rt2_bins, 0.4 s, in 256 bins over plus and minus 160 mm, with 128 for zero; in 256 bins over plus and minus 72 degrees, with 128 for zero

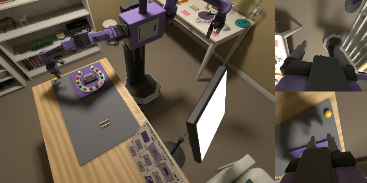R -40 -769 101, 0 1 -100, -97 22 0, 41. L 438 391 306, 0 0 -100, 0 -100 0, 94. Base. Camera 1023 -631 1060, -49 28 -83, 53 85 -3

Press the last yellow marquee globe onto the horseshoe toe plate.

0 100 101 105 128 128 128 143 128 128 128 128 128 128 0 128 128 128
